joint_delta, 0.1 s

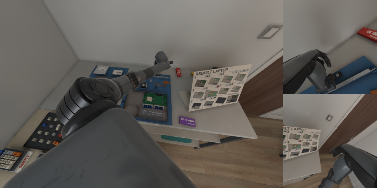R joints 59 74 -26 98 -108 87 -149, 582 -242 430, 0 0 -100, 100 0 0, 96, tips 17 -13 122, 29 106 123, 6 107 125, -18 107 121. L joints 39 33 -19 48 15 -63 54, 693 464 52, -8 -5 -100, -70 -70 9, 11, tips 18 -27 108, 26 -64 109, 6 -44 75, -13 -41 67. Torso joints 737. Base. Head 48 55. Camera 99 53 662, 39 43 -82, 74 -68 0

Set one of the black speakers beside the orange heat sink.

L530488497432513483507497t500497498i500503499m500500498r500500499 B500500500 E500500
